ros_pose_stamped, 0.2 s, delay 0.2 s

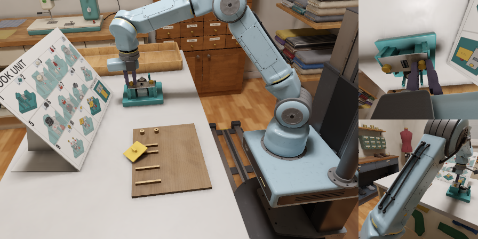R 602 -158 87, 0 0 -100, 100 7 0, 14. Camera 533 727 542, -8 -81 -59, -99 12 -3
pose: {position: {x: 0.6025, y: -0.1579, z: 0.0866}, orientation: {x: 0.684, y: 0.730, z: -0.002, w: 0.001}}
gripper: {position: 0.0142}

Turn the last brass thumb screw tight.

pose: {position: {x: 0.6029, y: -0.1547, z: 0.0866}, orientation: {x: 0.834, y: 0.552, z: -0.002, w: 0.000}}
gripper: {position: 0.0076}
